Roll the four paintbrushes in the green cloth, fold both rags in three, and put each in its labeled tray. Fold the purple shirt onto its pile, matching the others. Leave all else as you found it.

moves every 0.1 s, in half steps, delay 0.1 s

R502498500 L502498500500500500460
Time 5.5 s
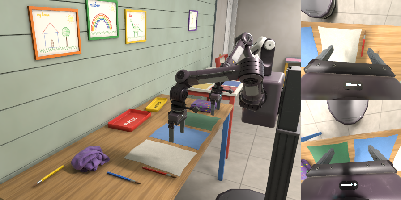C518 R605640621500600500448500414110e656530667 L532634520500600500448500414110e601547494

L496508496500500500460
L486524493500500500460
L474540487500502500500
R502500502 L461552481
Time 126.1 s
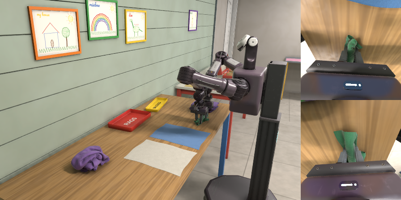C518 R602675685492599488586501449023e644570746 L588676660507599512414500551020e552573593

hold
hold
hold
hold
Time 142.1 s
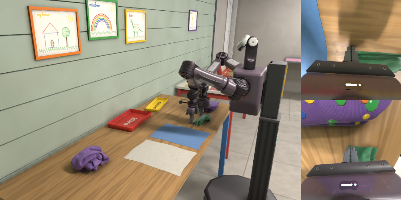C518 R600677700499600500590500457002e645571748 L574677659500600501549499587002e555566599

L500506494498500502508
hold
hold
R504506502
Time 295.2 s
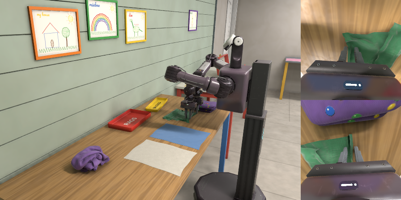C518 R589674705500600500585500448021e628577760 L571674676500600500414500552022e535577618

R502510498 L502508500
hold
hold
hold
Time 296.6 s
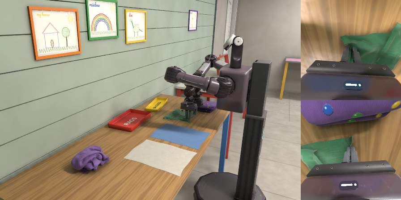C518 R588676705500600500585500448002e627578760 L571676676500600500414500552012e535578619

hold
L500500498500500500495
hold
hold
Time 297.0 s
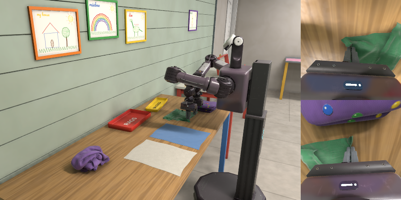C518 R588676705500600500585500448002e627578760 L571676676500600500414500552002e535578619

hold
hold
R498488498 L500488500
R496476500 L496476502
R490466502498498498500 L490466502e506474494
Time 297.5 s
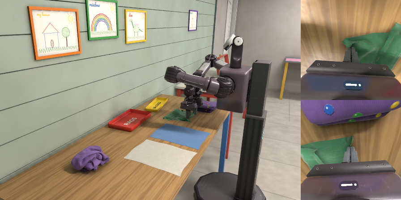C518 R588675705500600500585500448002e627578760 L570675676500600500414500552002e535578619

R486462505e508476498 L488460502e508460492
R482460507496500496500e508466494 L484460507498500496500e510458488
R482462507492500492500e506462490 L482462509498500490500e507470486
R480464509492500492500e506470492 L480462509498500488500
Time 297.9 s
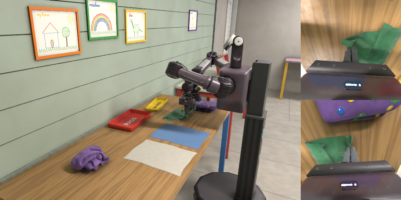C518 R585667707502600497586497449002e629572760 L567667678502600499414503552002e537570617

R476464509492500492500 L478464509496498488500
R476466509492500492500 L476466509496498488500
R476466511492500492500 L476466511498500490500
R474470511492500492500e489480484 L474470511498500490500e508480504
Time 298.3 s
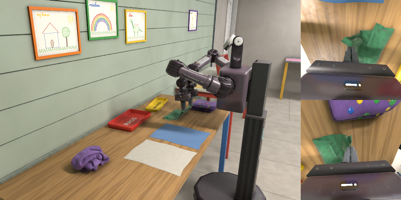C518 R579659709509599491585488449002e630567758 L562659680512599497415512551002e537567614

R470474513492500492500e485472479 L472474513496500490500e514472511
R469478515494500492500e481480479 L469478515496500490500e513480516
R469480515492502492500e477492481 L467480515498500490500e509492516
R467484515492502492500 L467484515498500488500
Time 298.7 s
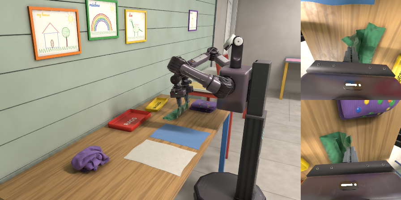C518 R573654712515598485584480450002e627563754 L555653683519598494416520550002e540562615

R467486515492500492500 L467486515498498488500
R467492515494500492500 L467492515496498490500
R465498515494500492500e459496465 L467496515496500490500
R465502517494500490500e456492458 L465502517496500490500
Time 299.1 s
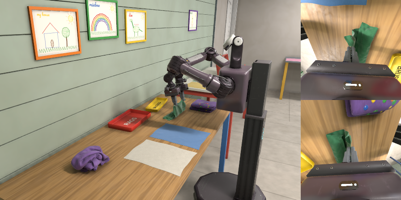C518 R565652716521595479582471451002e622562750 L547651687528596492418528549002e541562620

R465504517494502492500e452502456 L465506515496500490500e520504553
R467510515494502492500e450514458 L467510515496500490500e526502557
R469514515492500492500 L467512515496498490500e524510559
R471518515494500492500 L470518513496498492500
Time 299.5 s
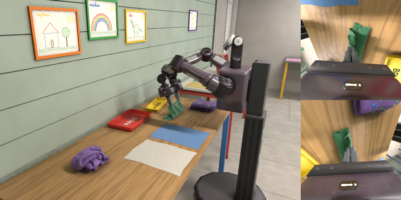C518 R556653720527592473580463452002e613562741 L539653691536593488420537548002e544563630

R472524513494500494500 L472524513498500492500
R476524509496500494500 L476524511498500492500
R480522509496502494500 L480522509498500494500
R484518507 L484518505498500496500
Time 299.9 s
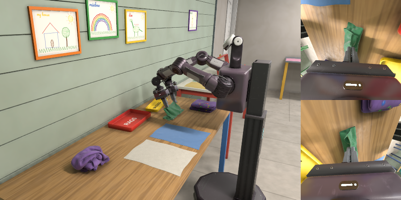C518 R550658723532590469577456454002e603568732 L533658694542590486423543547002e548568641

R490512502498500498500 L490512502
R498506500 L498506500500498498500
L502502498
L502500498500500500500
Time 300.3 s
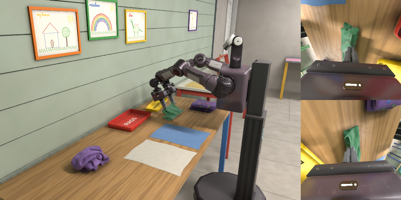C518 R547661724534589468576455454002e598572727 L530660695544589486423545546002e550572646

hold
hold
hold
L504498496
hold
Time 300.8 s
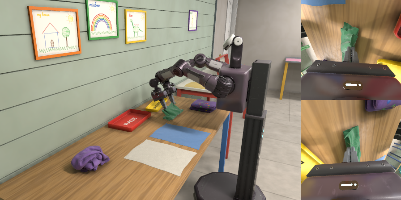C518 R547661724533589468576455454002e599572727 L530660695543589486423545546002e550572646

R506498498
hold
hold
hold
R500504500500500502500 L498504500
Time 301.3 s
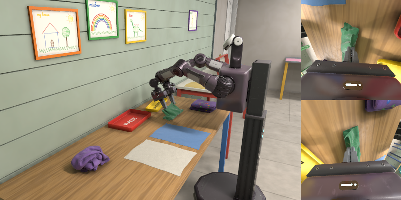C518 R548661724533589468576455454002e599572727 L530660695544589486423545546002e550572646

R494510504502500504500 L494510502500500504500
R490514506504500504500 L492516504502500506500
R490516508506500506500 L490518506504500508500
R490518508506500508500 L488518506504502508500
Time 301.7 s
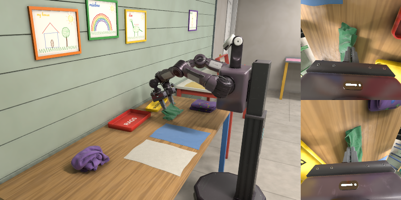C518 R546663725532590469577457454002e598574727 L529663696542590486422543546002e550574647

R490520506506500508500 L488520506502502508500
R492520506504500506500 L490520504502500508500
R492520506504500506500 L492520502504500508500
R494518502504500508500 L496520502506500506500
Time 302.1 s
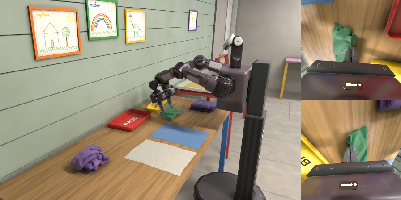C518 R543667727527592473580463452002e598576729 L525667698536592488420537548002e550576647

R498516500504500508500 L498518500504500506500
R500514502 L498514500502500506500
R502510502502500504500 L500510500502500504500
R502504498 L502504498502500502500
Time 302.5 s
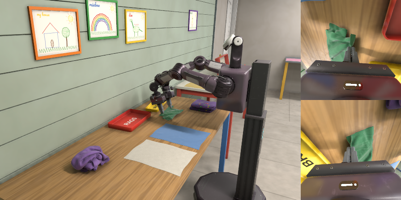C518 R542671728523594475581467451002e599578731 L524671699532594491419532549002e548578645

R502500498
hold
hold
L502500498
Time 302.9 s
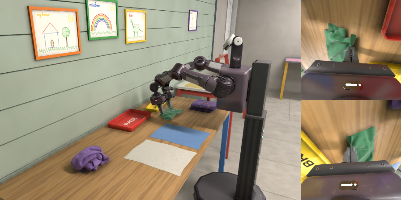C518 R541672728522595476582469451002e600578732 L524672699531595491419531549002e547578644

hold
R506492498 L506492496
R510482496 L508482494
R514468491 L512470492
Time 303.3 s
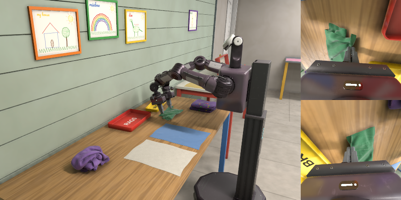C518 R542671728522595476582469451002e600578732 L524671699531595491419531549002e547578644

R518460489502500500500 L518460489500500502500
R522458487504500502500 L521458485500500504500
R523460485504500504500 L523460483502500506500
R527462485504500506500 L525462483504500508500e493464462
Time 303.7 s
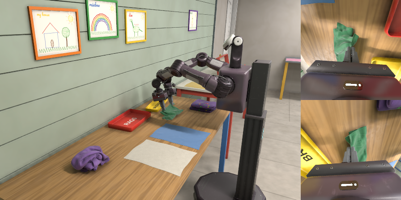C518 R545663726520595478582471451002e604571736 L527663697529595492418529549002e546571639

R527464483506500508500 L527462483504500510500
R529466483508500510500 L529466483504500510500
R531472481508500510500 L531472481504500510500
R533480481508500510500 L533482481506500512500
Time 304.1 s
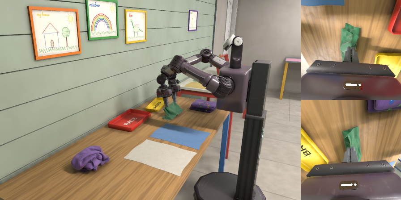C518 R551655722514598483584479449002e612565743 L533656693521598495416521550002e544563628

R535488479508500512500 L535488481507500514500
R535492477509500514500 L535492479509500514500
R537492479509500514500 L537494479509502514500
R537496479510498512500 L537496479507500516500
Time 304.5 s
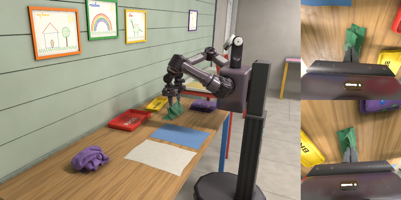C518 R558653718505599490585491448002e622562750 L541653689511599501415509551002e542560618

R535500479510498512500 L535500481507500516500
R533504481509500514500 L533506481507500514500e499492480
R531510483509500514500 L529510483509500514500
R529514485511500514500 L529514483509500514500
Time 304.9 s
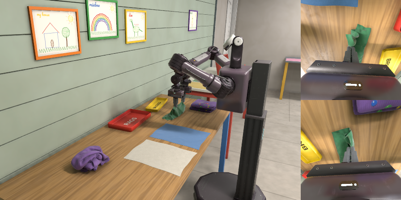C518 R566654714495600497586503448002e628561754 L548654685500600506414497551002e541558611

R527516483511500514500e508498504 L527516483509500514500
R527516483509500514500e506496502 L527516483507500516500
R527516485509500514500 L527516483507500516500
R527518485511500514500 L527518485509500516500
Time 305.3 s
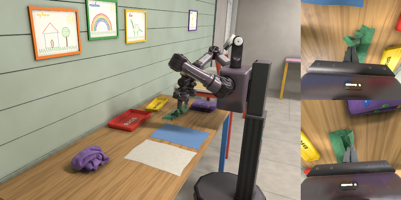C518 R572657710484599504585516449002e631560755 L554658681488599512415484551002e541558609

R527518485511500514500 L527520485509500514500
R525520485509500514500 L525520485509500514500
R522522487509500514500 L522520487509500514500
R522522487509500514500 L522522489509500516500
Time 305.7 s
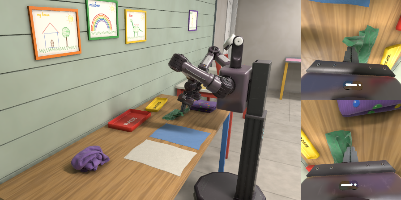C518 R577662708474596511582528450002e630561755 L560662678478596518418472549002e541558612

R522524487509500514500 L520524489509500516500
R520524489511500516500 L520524487509500514500e512506542
R520524489511500516500 L520524487509500514500
R520524489509500514500 L520524489509500514500
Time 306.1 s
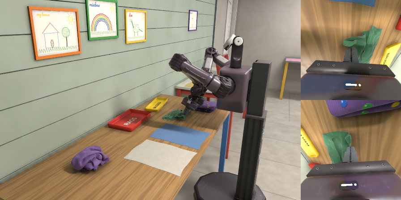C518 R581667705464591518578540453002e624563752 L564668676467591524421460547002e542559620

R520524489506500512500 L520524489506500512500
R518522489506500508500e459510467 L518522489504500510500
R516518489504500506500 L516518491504500508500
R510512492504500504500 L512512494
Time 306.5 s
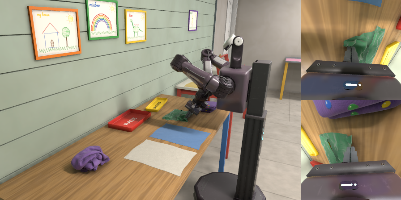C518 R585673703457587522575549455002e615565746 L567673674460587528425451545002e546562631

R504504498502500502500 L506504496
hold
hold
hold
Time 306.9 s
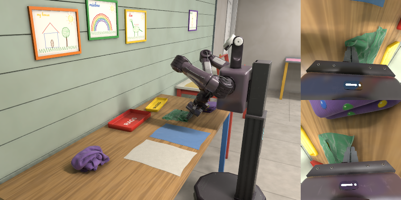C518 R586674703456587523574550455002e612567743 L568674674459587528426450545002e547564635

hold
hold
R500498498
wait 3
R502496498500500500518 L502496498500500500518
R502494498 L502494498
hold
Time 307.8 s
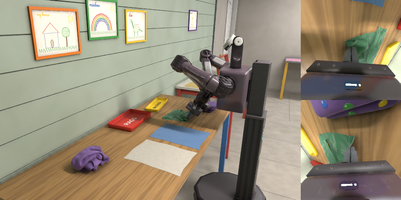C518 R586673703456587523574550455002e612566743 L568674674459587528425451545002e547563635

L500498500
hold
hold
hold
hold
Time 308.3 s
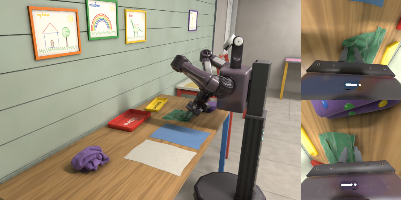C518 R586673703456587523574550455020e612566743 L568673674459587528425450545020e547563634

R506480494494498498540e529498529 L508480496502502496540
R508462490488496494540e563532576 L512462496502504488540
R496458498484496493540e589542593 L500456504499506480540
R478464511480496489540 L485460517499506476540
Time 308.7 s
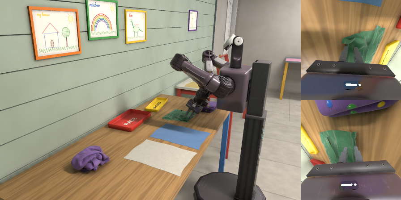C518 R586668702458589516577545454020e618568751 L569668673465589530423455546026e545560628

R457472516478496487540 L465472529499504474540
R443482522477496485539 L451482536497502474532
R437488528479498485500 L445488538495502474500e486516448
R437490530479498485500 L443490542495502476500e491514472
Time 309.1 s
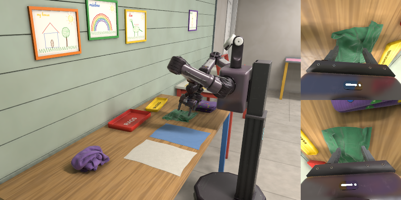C518 R576663706468595501582528450072e636573763 L561663680484595529417471549080e539561606

R439490528480498487500 L443488542497502476500e494516488
R441488528482498487500 L447488538497502476500
R443488526482498487500 L451488536497502478500
R449490522484498489500 L455492532497502480500
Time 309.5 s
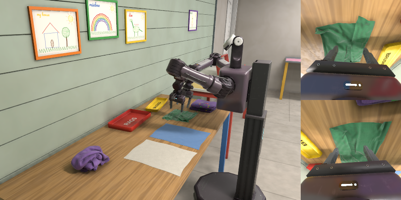C518 R562661713479597486585511448080e636575764 L548661689502597526415489551080e537564602

R461492517488500490500e472498487 L465492527497502484500
R472494513492500494500 L475494519498500488500
R486494507496500498500 L488494508
L498498502500500498500
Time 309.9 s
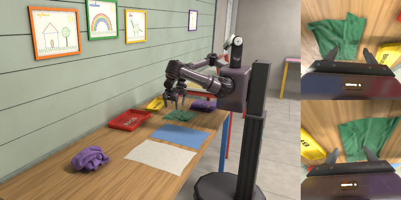C518 R554659717485596477585501448080e631575762 L541659695514596524414499551080e536566606

R502498498500500500500 L502498500
hold
R500502500500500500488 L502502498500500502488
R500518506504500498500 L500518502496500504500
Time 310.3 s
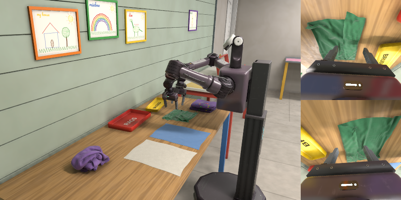C518 R554659717486596477586500448080e631575762 L540659695514596524414500552080e536567607

R502534510508500496500 L500534506492500504500
R502542512510500494500 L498540506490500506500
R500540512510500494500 L498540506490500506500e506510546
R502540506 L500540502e503514536
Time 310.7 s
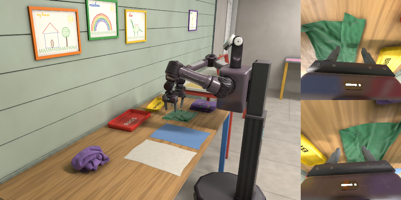C518 R553667719489598482586500448068e627577760 L540667696511598518415500552068e536568613

R504538502 L500538500
R502522500 L500522498
L502506498
hold
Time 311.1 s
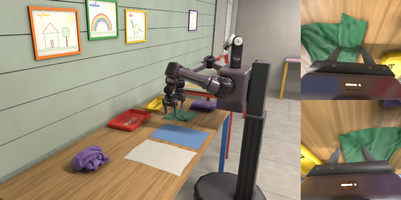C518 R553673720490598483586500448068e625580760 L540673697510598517414500552068e536571617

hold
hold
R502502498 L500504500
R502506498 L500508500
R502510498 L502510498498500500500
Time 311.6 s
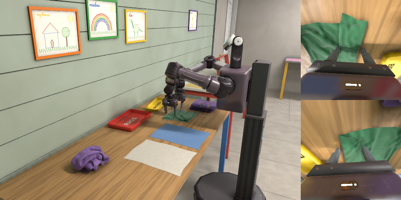C518 R554674720490598483586500448068e625580760 L540674697510598517414500552068e536571617

R502508498 L502508498
R502504500
hold
hold
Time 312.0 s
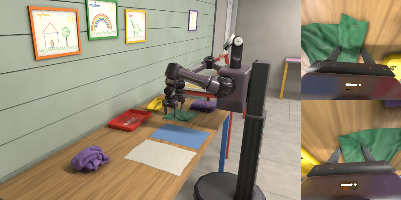C518 R554675720490598483586500448068e625581760 L540676697510598516414500552068e536572618

hold
R500500498502500500497 L500498500500500500497
R500500498502500500496
R500498500500500500500
R502498500500500500497 L500500498
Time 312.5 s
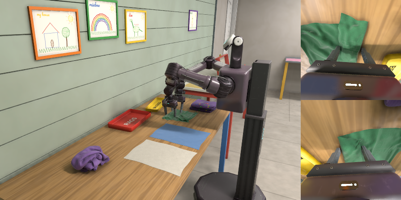C518 R553676720490598484586500448064e624581759 L540675697510598516414500552066e536572618

L500500498500500500497
R502498498500500500497
L502498498502500500497
R500498498500500500497
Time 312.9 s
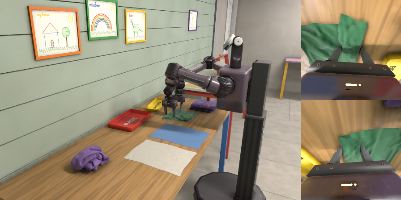C518 R554676720490598484586500448058e624581759 L539676697510598516415500552062e536573618

L502498500500500500497
R502498500500500500497
L502498500500500502497
R502500500500500500497
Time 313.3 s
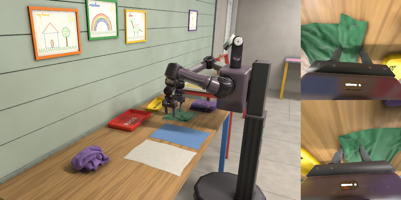C518 R553675720490598484586500448052e624581759 L540676697510598516415500552056e536573618

L500498498500500500497
R502500498500500500497
L502500498500500500497
R502498498500500502497
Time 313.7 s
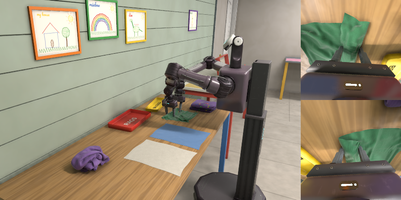C518 R553676720491598484586500448046e624581759 L539675697510598516415500552050e536573618

L502498498500500500497
R502498498500500500497
L500498498500500500497
hold
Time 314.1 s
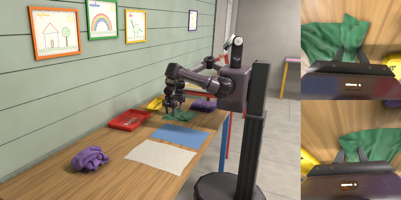C518 R554676720490598484586500448040e625581760 L540675697510598516415500552044e536573618

L502500498500500500497
hold
hold
hold
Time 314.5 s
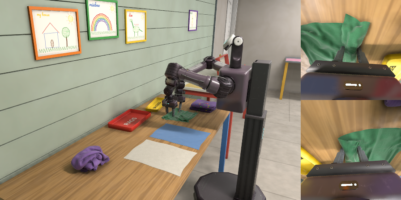C518 R553676720490598484586500448040e625581759 L540676697510598516415500552040e536573618

hold
hold
hold
hold
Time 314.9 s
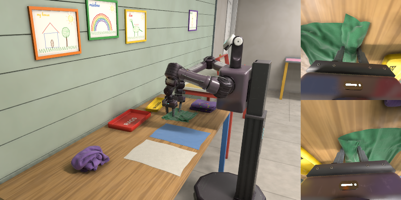C518 R553676720490598484586500448040e625581759 L540676697510598516415500552040e536573618

hold
hold
hold
hold
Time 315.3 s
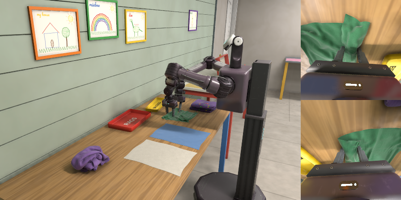C518 R553676720490598484586500448040e625581759 L540676697510598516415500552040e536573618

hold
hold
hold
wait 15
R500498500 L500498500
